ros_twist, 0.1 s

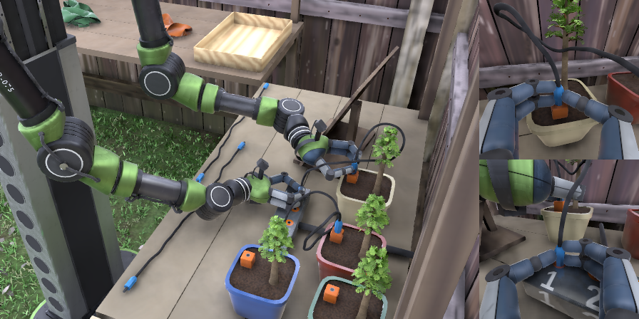R 533 223 53, 85 52 -10, 53 -84 10, 7, tips 0 -11 127, 12 12 130, -12 12 130. L 637 280 127, 99 -2 -12, -3 -99 -10, 7, tips 0 12 127, 12 -12 130, -12 -12 130. Base. Camera 857 -637 831, -41 69 -60, 86 51 0

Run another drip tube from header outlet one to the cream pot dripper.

right_twist: {linear: {x: 0.007, y: 0.004, z: 0.003}, angular: {x: 0.00, y: 0.00, z: 0.00}}
right_gripper: {position: 0.000}
right_thumb: {thumb_x: 0.000, thumb_y: 0.000, thumb_z: 0.000}
right_index: {index_x: 0.000, index_y: 0.000, index_z: 0.000}
right_middle: {middle_x: 0.000, middle_y: 0.000, middle_z: 0.000}
left_twist: {linear: {x: 0.003, y: 0.002, z: 0.003}, angular: {x: 0.00, y: 0.00, z: 0.00}}
left_gripper: {position: 0.000}
left_thumb: {thumb_x: 0.000, thumb_y: 0.000, thumb_z: 0.000}
left_index: {index_x: 0.000, index_y: 0.000, index_z: 0.000}
left_middle: {middle_x: 0.000, middle_y: 0.000, middle_z: 0.000}
cmd_vel: {linear: {x: 0.000, y: 0.000}, angular: {z: 0.00}}
